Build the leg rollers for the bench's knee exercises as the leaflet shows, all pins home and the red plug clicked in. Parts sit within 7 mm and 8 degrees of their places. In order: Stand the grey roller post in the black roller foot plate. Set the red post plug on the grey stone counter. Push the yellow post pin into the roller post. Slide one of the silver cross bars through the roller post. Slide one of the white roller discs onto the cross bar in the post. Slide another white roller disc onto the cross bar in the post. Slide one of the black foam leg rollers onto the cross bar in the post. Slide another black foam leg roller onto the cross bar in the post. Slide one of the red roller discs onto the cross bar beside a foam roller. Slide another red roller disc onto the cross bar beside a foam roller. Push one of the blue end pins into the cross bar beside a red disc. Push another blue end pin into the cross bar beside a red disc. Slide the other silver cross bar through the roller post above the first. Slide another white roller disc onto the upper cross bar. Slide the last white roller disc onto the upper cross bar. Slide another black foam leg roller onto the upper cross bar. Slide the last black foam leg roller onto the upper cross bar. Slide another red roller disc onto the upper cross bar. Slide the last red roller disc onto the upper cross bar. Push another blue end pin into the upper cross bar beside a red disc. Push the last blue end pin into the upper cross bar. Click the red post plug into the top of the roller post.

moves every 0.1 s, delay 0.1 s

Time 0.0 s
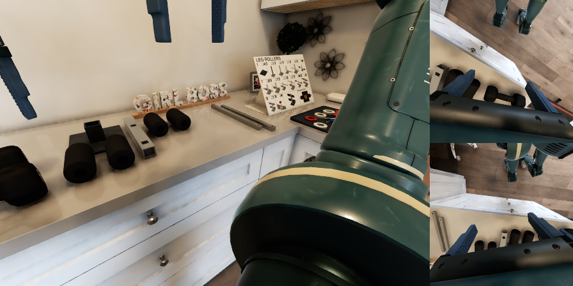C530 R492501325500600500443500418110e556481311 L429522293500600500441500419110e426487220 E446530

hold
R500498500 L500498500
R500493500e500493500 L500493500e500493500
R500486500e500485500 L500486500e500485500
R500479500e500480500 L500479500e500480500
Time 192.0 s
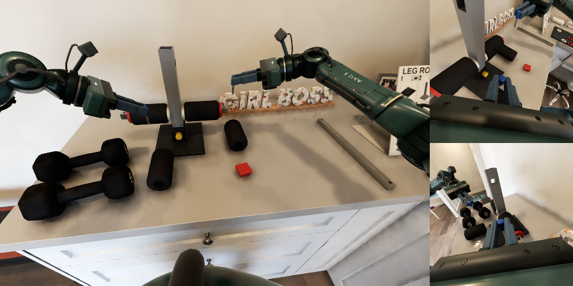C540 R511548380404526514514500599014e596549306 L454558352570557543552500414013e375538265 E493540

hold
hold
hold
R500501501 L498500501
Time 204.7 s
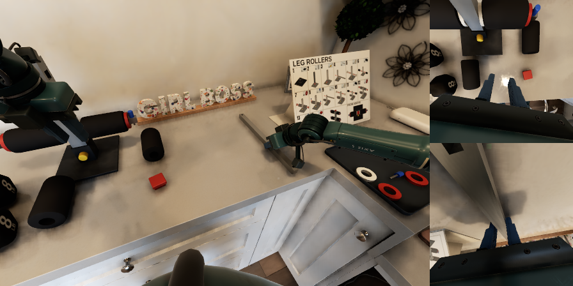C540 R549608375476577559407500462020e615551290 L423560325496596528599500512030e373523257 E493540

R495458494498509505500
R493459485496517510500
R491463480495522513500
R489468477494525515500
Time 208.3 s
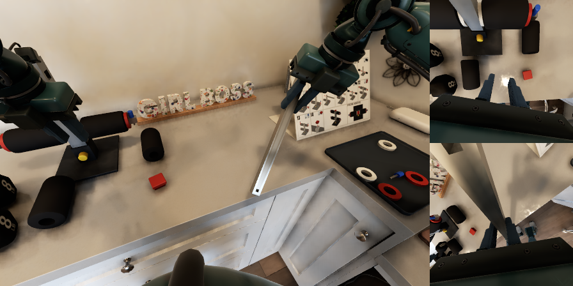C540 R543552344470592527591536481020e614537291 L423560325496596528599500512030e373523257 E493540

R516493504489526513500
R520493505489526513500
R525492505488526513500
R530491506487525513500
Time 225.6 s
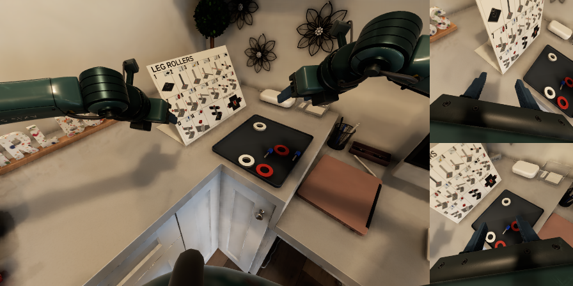C540 R548551354487568572598500517062e620535283 L463567356513568572598500482062e389527281 E493540

hold
R500511512 L515507500
R499523525 L532514500
R500533537 L546521501
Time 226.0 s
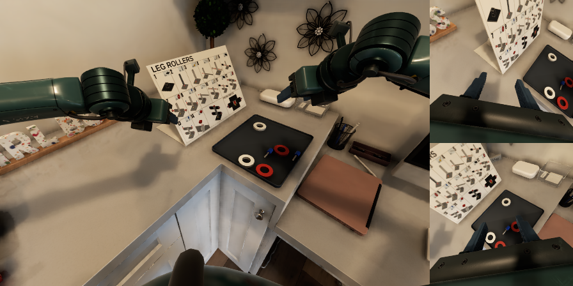C540 R548552356487568572598500517062e620536284 L466568356513568572598500482062e391528283 E493540

R500537542 L553523500e542506530
R499540545 L557525499
R499541546 L558525499
R499542547 L558526500
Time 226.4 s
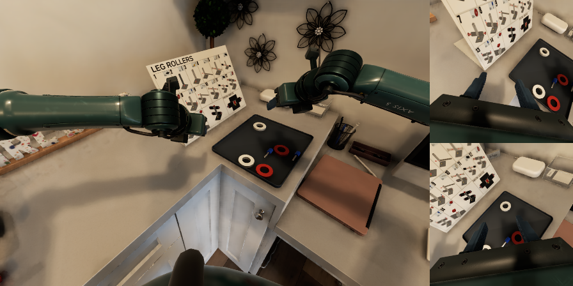C540 R548567373487569572598501517062e615541290 L487578355513568572598500482062e408531295 E493540

R499541545501500499500e479513520 L557525500e554514517
R499539544e477512520 L556525499
R499537542 L554523499
R499531534 L544519500
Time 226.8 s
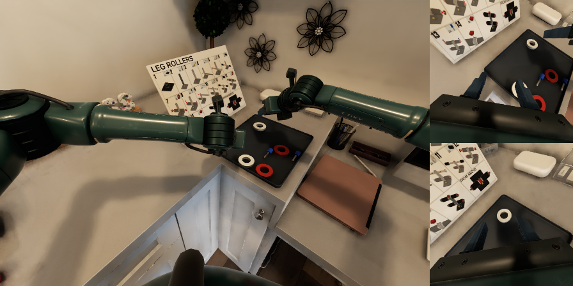C540 R547584393488568572598500517062e606547299 L511589355513569572598500482062e431538303 E493540

R499522525 L532514499
R499510514 L517507499501501500500
hold
hold
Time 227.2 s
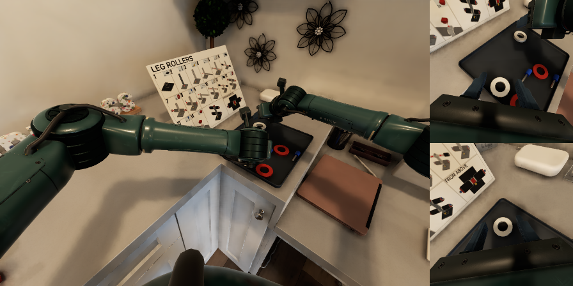C540 R546594404487568572598500517062e598552304 L526595355513568572598500482062e445543304 E493540

hold
hold
hold
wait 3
R497510505500501500500 L502511501
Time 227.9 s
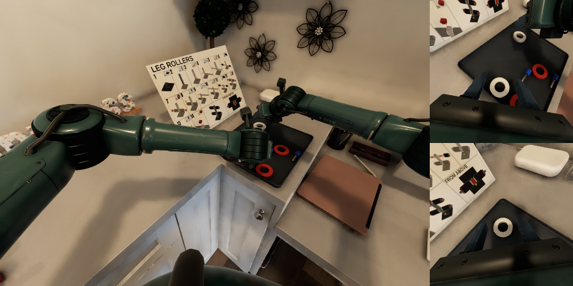C540 R546594404487568572599500517062e598552304 L526595355513568572598500482062e445543304 E493540

R495521509 L504521502500499500500
R496526507 L503525502
R499522503 L501521501
R499517500500500500500 L501516499
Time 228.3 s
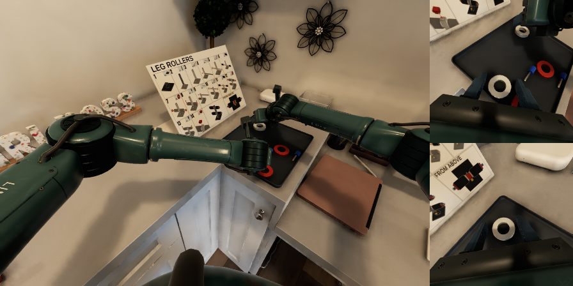C540 R545602406488568572599500516062e595555305 L527603355513568572599500483062e447547303 E493540

R500513500 L501511499
R500507500 L500507500
hold
hold
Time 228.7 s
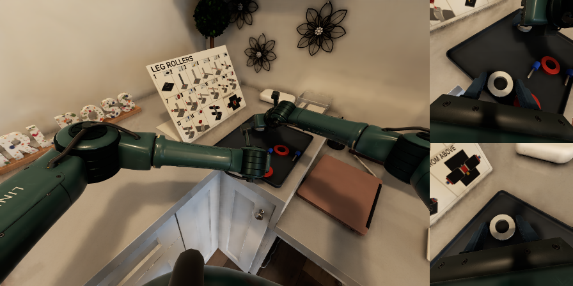C540 R545607407488568572599500516062e594557306 L527607355513568572598500483062e448550303 E493540

R500500500500500500460 L500500500500500500460
R500500500500500500460 L500500500500500500460
R500500500500500500460 L500500500500500500460
R500500500500500500490 L500500500500500500490
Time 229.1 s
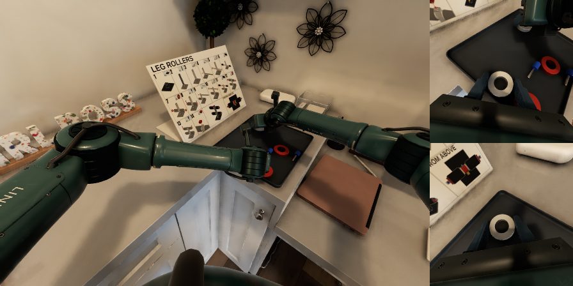C540 R545607407488568572599500516052e594557306 L527607355513568572598500483053e448550303 E493540

R500500500500500500490 L500500500500500500490
R500500500500500500490 L500500500500500500490
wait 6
R500489500 L499485500500500499500
R500477500499500500500 L496469500499499498500e490482502
R498468497498502503500 L485462499497496493500e476479502
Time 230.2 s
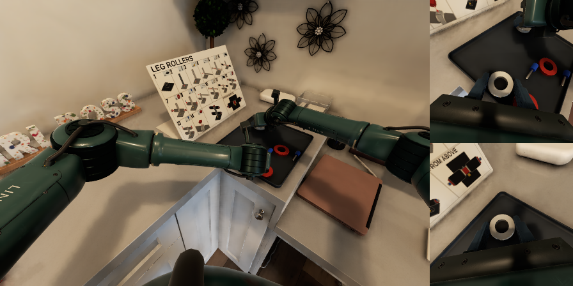C541 R545604406488568572599500516052e594557305 L527603355513568572598499483053e447549303 E493540

R497467494496504507500 L473463498495493487500e462483501
R494467488491507514500e507485499 L460466498492490480500
R491467482487510520500 L453467497490488476500
R488464479485513524500 L449467497490487475500
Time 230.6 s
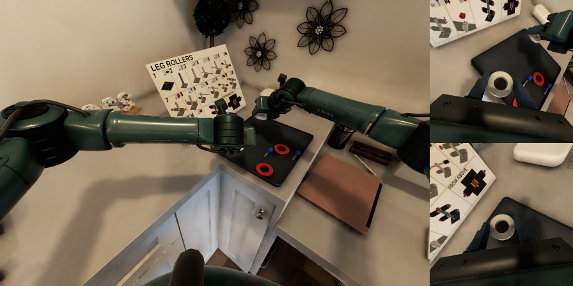C541 R543589403483573566598516508052e596551305 L514587354521570568597476495053e432542303 E493540

R488468477484513524500 L449469496490487475500
R488466478484513524500 L450468497490486474500
R488465478484513525500 L450468497490486474500
R487465478484513525500 L449467497490487475500
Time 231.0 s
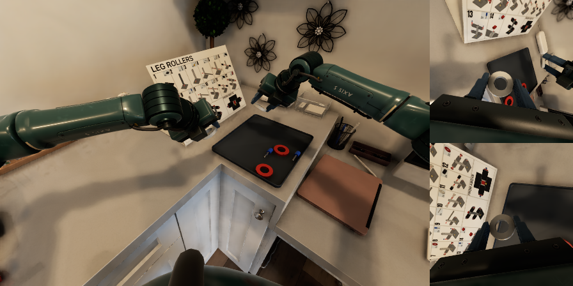C540 R538575393468578553586548482052e599546304 L492574353535570563580443519053e406543295 E493540

R488465479485512524500 L449467498490487475500e454500464
R488465480485512524500 L450467498490487475500e461499464
R488464480485513524500 L450466498490487475500e464500462
R488463479484513525500e508495494 L449466498490487475500e469500462
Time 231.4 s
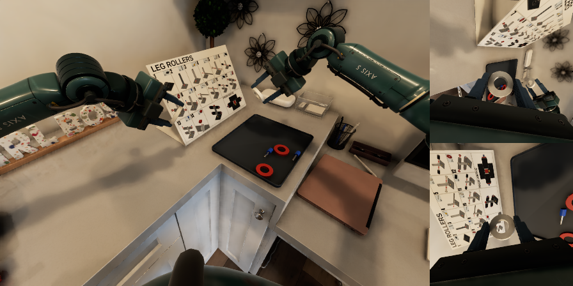C540 R533560384449574543559567455052e602544302 L471559352547563561549423541053e386544280 E493540

R488464480484513524500 L449466499490487475500e473500462
R489465482486512523500 L451468499491488476500
R490472484488510520500 L456472499492489478500
R493477488490508516500 L463476499493490482500
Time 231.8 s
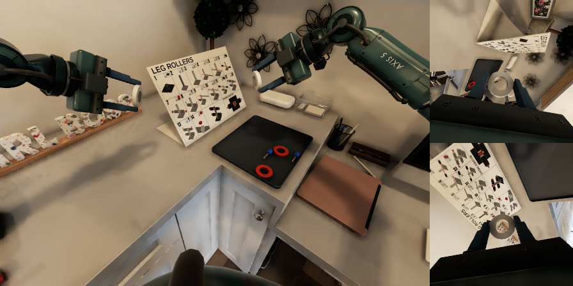C540 R529546376433563539525569432052e606543300 L449547351557553563511419558053e374545264 E493540

R495481490492506512500 L470480500494492486500
R497489494495503507500 L483489500496496492500
hold
R500500501
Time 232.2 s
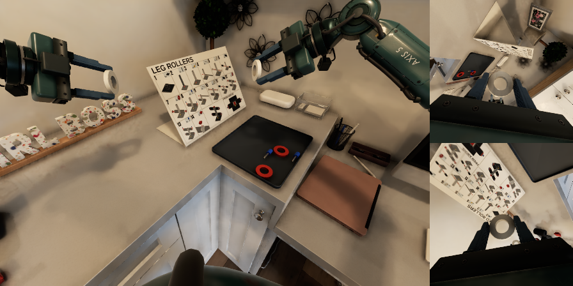C540 R527539372426556538510564424052e608543298 L439539351560547564492424564053e371545257 E493540

hold
hold
hold
B499502503
B495507513
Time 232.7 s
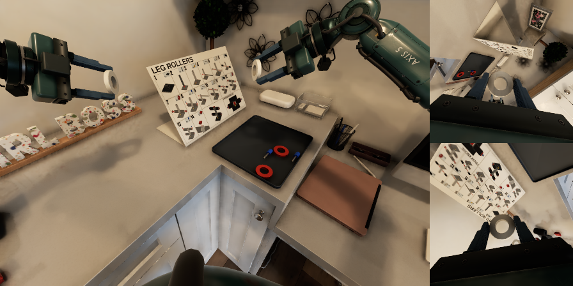C540 R527540372426556537511564424052e608543298 L439540351560547564492424564053e371545257 E493540

B490514527
B486521540
B482527551
B478531557
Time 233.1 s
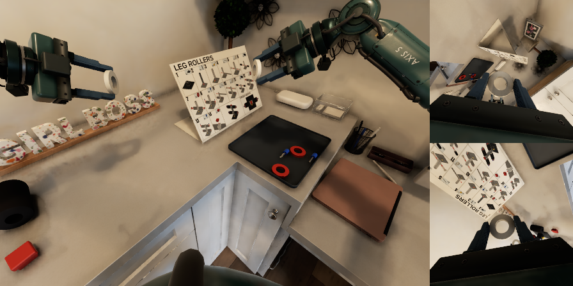C540 R527540372426556537511564424052e610543297 L439540351560548564492424564053e373545260 E493540

B477532561
B477532561
B478530559
B481527551
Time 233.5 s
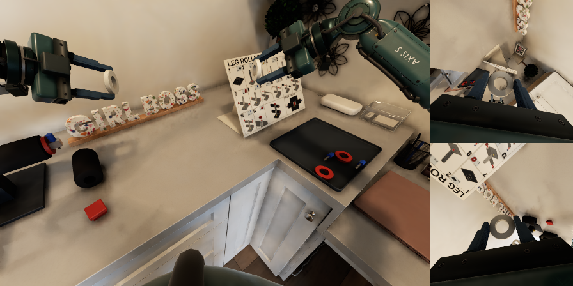C540 R527540372426557537511564424052e611543297 L439540351560547564492423564053e373545261 E493540

B485521540
B490514528
B495507514
B499504507
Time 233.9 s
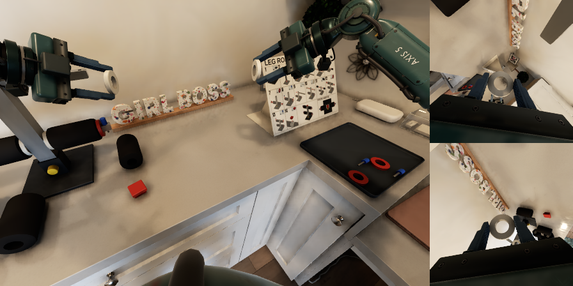C540 R527539372427557538511564424052e609543298 L439540351560547564492423564053e372545258 E493540

B499507511
B497514522
B495521534
B494527542
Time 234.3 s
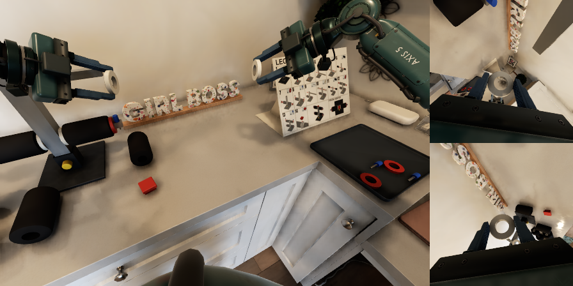C541 R527540372426556537510564424052e609543297 L439540351560548564492424564053e372545258 E493540

B492531548
B491534552
B491534554
B492533552
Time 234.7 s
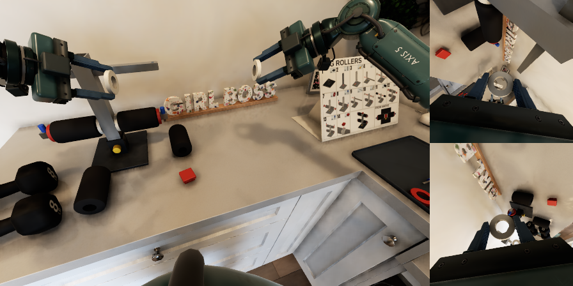C540 R527540372426556537511564424052e611543296 L439540351560547564492424564053e373545260 E493540

B493531549
B494527542
B494522535
B496516526
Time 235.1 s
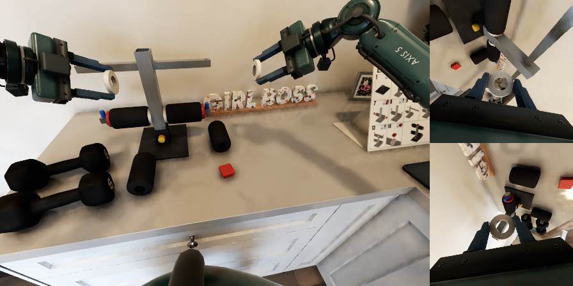C540 R527540372427557537511564424052e610543297 L439540351560547564492424564053e373545259 E493540

B498509514
hold
hold
hold
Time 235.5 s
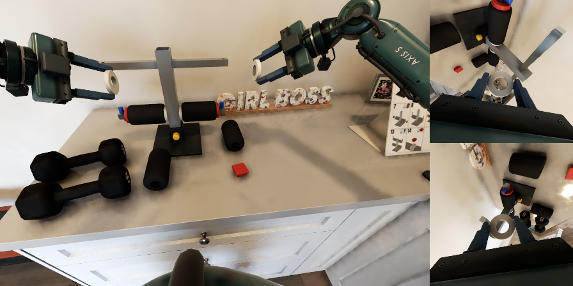C540 R527540372427557537511564424052e607543298 L439540351560547564492424564053e371545256 E493540

hold
hold
R496500509 L487499508
R491500518 L473498517
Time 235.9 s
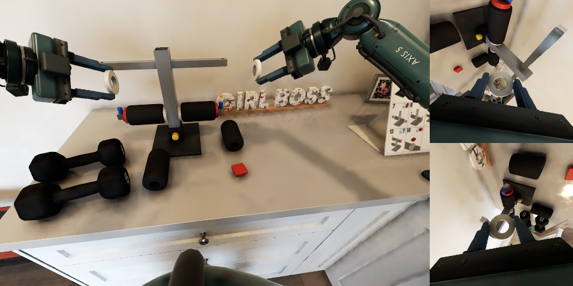C540 R527539372426556537511564424052e608543298 L439540351560547564492423564053e371545257 E493540

R485501527 L460498525
R483501532 L453498529
R483500532500500501500 L453500533
R484500528 L455502536500499501500
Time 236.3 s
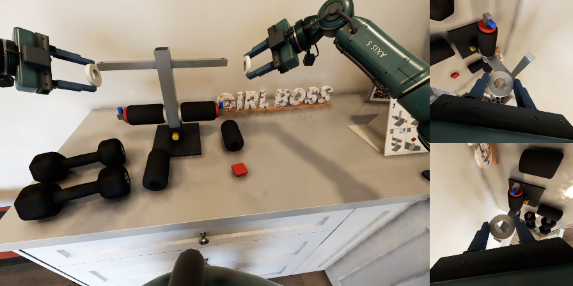C540 R521540384426556537511564424052e598542305 L421539362561547564492424564053e372545260 E493540

R485500521 L466506536
R486500514 L478509534
R487500508 L495508525
R487500503 L506505516
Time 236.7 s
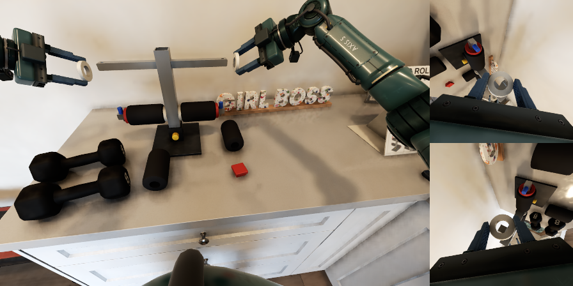C540 R514540392426556537510564424052e588540311 L409542376560548564492424564053e379545271 E493540

R491499500 L507502508
hold
hold
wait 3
R501501500
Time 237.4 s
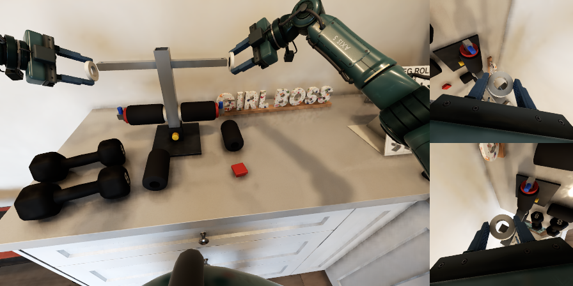C540 R511540393426556537510564424052e585539312 L411543379560548564492424564053e381545274 E493540

hold
hold
hold
L502500500
R499499499 L504500500501501500500
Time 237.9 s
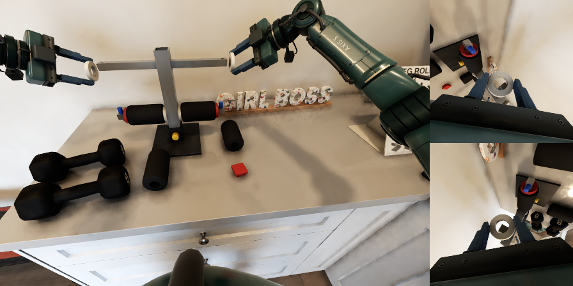C540 R511540393426556537510564424052e585539312 L411543379560548564492424564053e381545274 E493540

R498499499 L506500500
R497499499 L506500500500501499500
R497499499 L506500500500501499500
R496499499 L505501500500501499500
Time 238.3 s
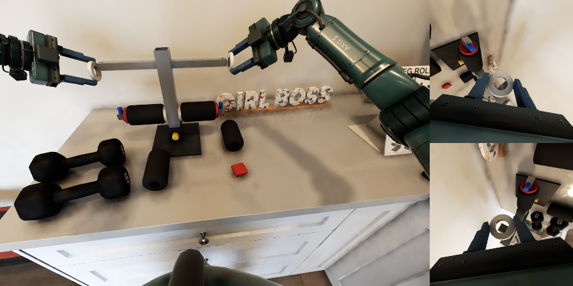C540 R510539392426556537510564424052e585539312 L414543379561547564493423564053e382545275 E493540

R496499499 L503500500
R495500499
R495500499
R495500499
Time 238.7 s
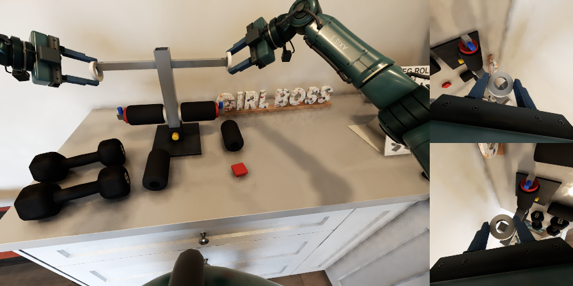C540 R509539392426556537510564424052e585539312 L414543379562547563493423564053e382545275 E493540

R496500500
R496500500
R495500500
R496500499
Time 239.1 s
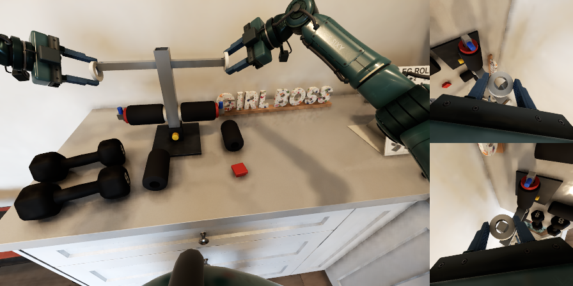C540 R507539392426556537510564424052e584539312 L414543379562547563493423564053e382545275 E493540

hold
hold
R499500500
R493500500500501500500
R485501499 L499500500499500500500
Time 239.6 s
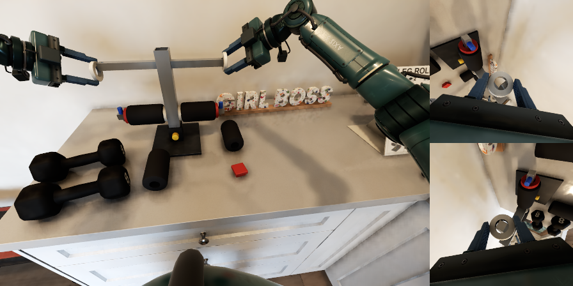C540 R506539391426556537510564424052e583539313 L414543379562547563493423564053e382545275 E493540

R475501497
R468500497
R460500496 L500501499
R455500495
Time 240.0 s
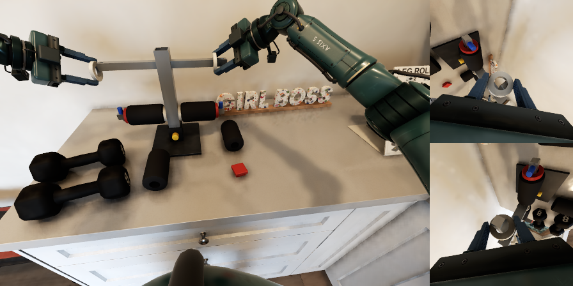C540 R496539390426556538510564424052e578538314 L414543379562547563493424565053e382545275 E493540

R453500494501500500500
R454500494
R463500495
R474500496
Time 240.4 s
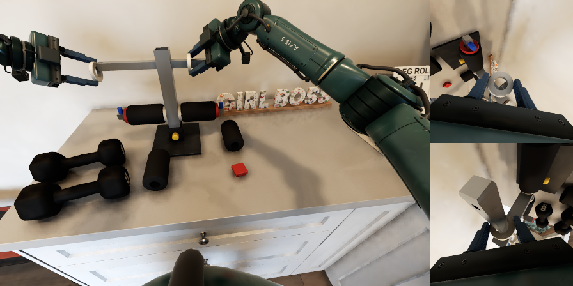C540 R477540388426556538510564424052e567536317 L414543379562547563493424565053e382545275 E493540

R484499498
R489500498
R493500499
R496500499500500500514
